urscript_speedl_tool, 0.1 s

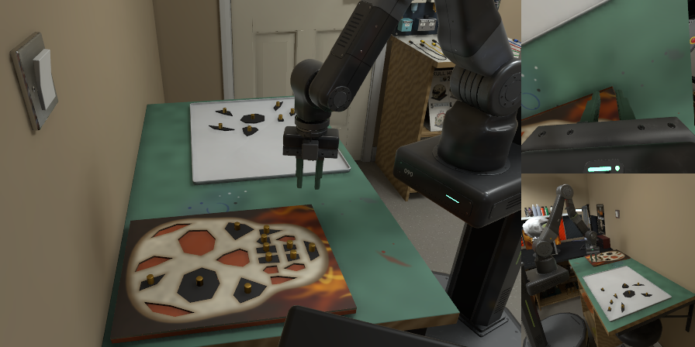R 101 502 809, 0 100 -1, 99 0 -14, 27. Base. Camera 571, 0 51 86, 100 0 0

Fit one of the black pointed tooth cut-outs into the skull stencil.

speedl(in_tool([0.285, -0.041, 0.004, -0.01, 0.00, 0.29]), a=5)
rq_move(193)
set_base([0.000, 0.000, 0.00])
